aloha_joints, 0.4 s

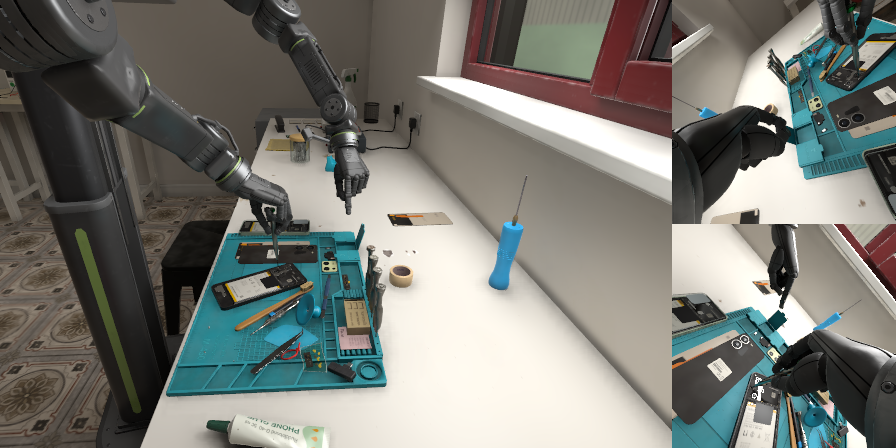R joints -12 57 -62 115 -36 -52 96, 248 -229 850, 6 0 -100, 100 1 6, 2, tips 13 31 105, 20 46 105, 5 47 106, -8 34 52, -18 34 47. L joints 58 -2 -120 53 114 -18 -45, 420 -119 842, -6 0 -100, -13 99 1, 0, tips 28 -65 79, 24 -89 104, 5 -33 54, -8 -32 49, -18 -31 46. Torso joints 924. Base. Camera 189 -866 1180, 24 86 -45, 96 -26 2
[1.018, -0.041, -2.095, 0.921, 1.987, -0.321, -0.788, 0.00, 0.028, -0.065, 0.079, 0.024, -0.089, 0.104, 0.005, -0.033, 0.054, -0.008, -0.032, 0.049, -0.018, -0.031, 0.046, -0.216, 0.996, -1.077, 2.006, -0.628, -0.916, 1.684, 0.03, 0.013, 0.031, 0.105, 0.020, 0.046, 0.105, 0.005, 0.047, 0.106, -0.008, 0.034, 0.052, -0.018, 0.034, 0.047, 0.924, 0.000, 0.000, 0.000]

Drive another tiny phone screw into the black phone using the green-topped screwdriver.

[1.019, -0.042, -2.095, 0.920, 1.988, -0.321, -0.787, 0.00, 0.028, -0.065, 0.079, 0.024, -0.092, 0.102, 0.005, -0.033, 0.054, -0.008, -0.032, 0.049, -0.018, -0.031, 0.046, -0.265, 0.826, -0.996, 2.002, -0.577, -1.249, 1.808, 0.00, 0.014, 0.037, 0.103, 0.020, 0.044, 0.105, 0.005, 0.044, 0.105, -0.008, 0.034, 0.052, -0.018, 0.034, 0.047, 0.924, 0.000, 0.000, 0.000]
